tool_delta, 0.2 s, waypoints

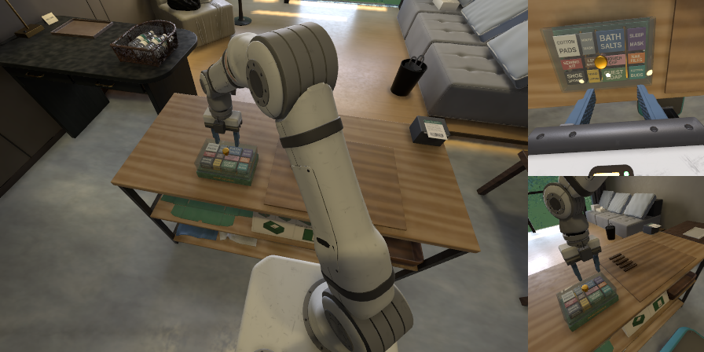R -128 573 549, 0 100 -1, 98 0 -20, 60. Base. Camera 770, 0 82 57, 100 0 0

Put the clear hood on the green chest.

done
